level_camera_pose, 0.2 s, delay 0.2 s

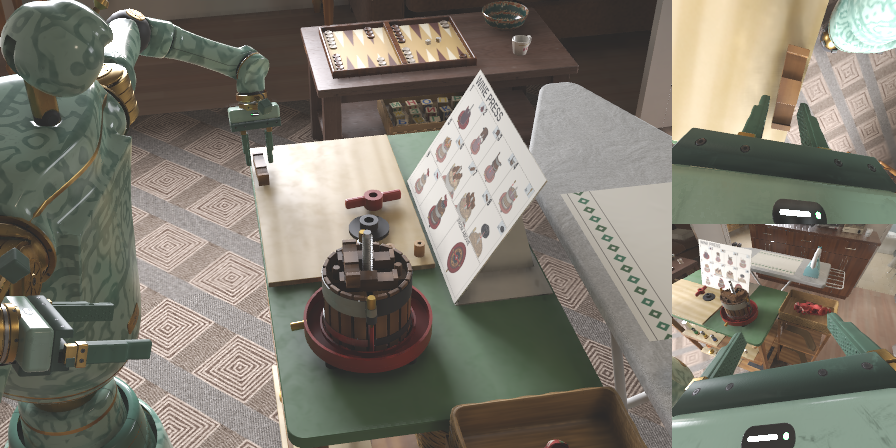R -264 721 779, 82 38 43, 54 -26 -80, 110. L -203 1135 1785, 7 95 -31, -98 0 -21, 38. Base. Camera 1172, -2 60 80, 100 3 0
R434680445582538543554474420110 L449784696507595469402500479038 B500500500

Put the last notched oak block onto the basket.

L449783696507595469402500479000
